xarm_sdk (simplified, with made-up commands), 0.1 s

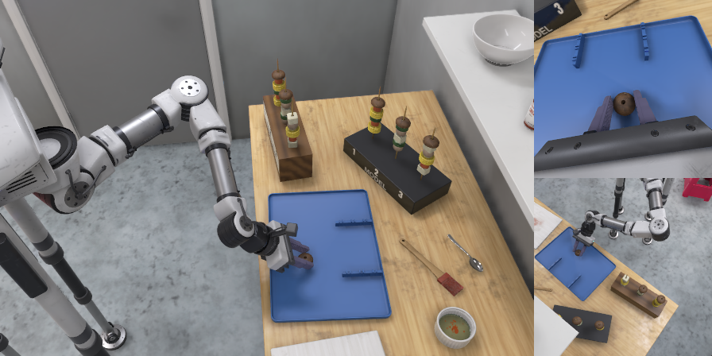R 663 -308 21, 65 -28 -71, -39 -92 0, 37. Base. Camera 277 -837 1044, 33 58 -74, 84 -54 -5
arm.set_servo_cartesian([663.0, -308.1, 21.4, 179.9, -44.9, -23.0])
arm.set_gripper_position(284)
base.move(0.0, 0.0, 0.0)

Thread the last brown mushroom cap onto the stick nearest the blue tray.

arm.set_servo_cartesian([663.0, -308.2, 21.5, 179.9, -44.9, -23.0])
arm.set_gripper_position(259)
base.move(0.1, 0.1, 0.0)
